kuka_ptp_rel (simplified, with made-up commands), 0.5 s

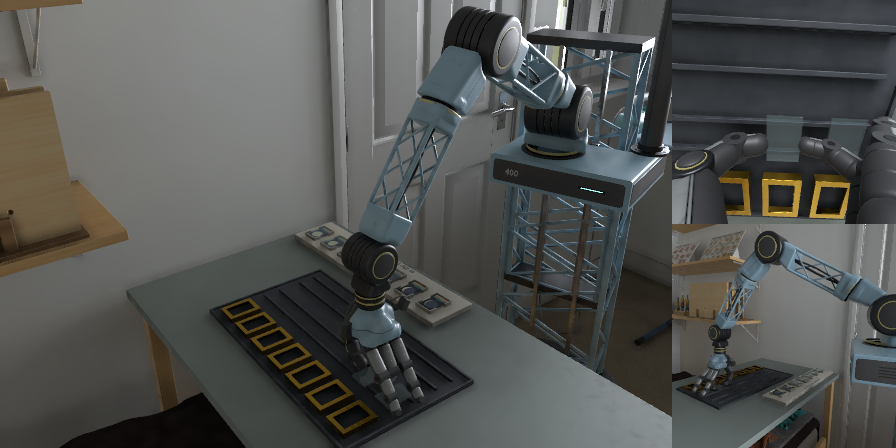R joints -1 57 -8 90 12 34 -87, 787 -54 19, 0 0 -100, 28 96 0, 36, tips 0 -31 158, 30 117 164, 0 28 160, -30 119 161. Torso joints 577. Base. Camera 1634 594 882, -68 -59 -43, -64 77 -3

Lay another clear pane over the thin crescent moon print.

PTP_REL {A1 0.33, A2 -3.49, A3 -0.01, A4 3.32, A5 -0.51, A6 0.08, A7 -0.31}
GRIP(31.9)
SET_index({index_x 0.0, index_y -0.5, index_z 1.3})
SET_ring({ring_x 0.0, ring_y -0.9, ring_z 0.7})
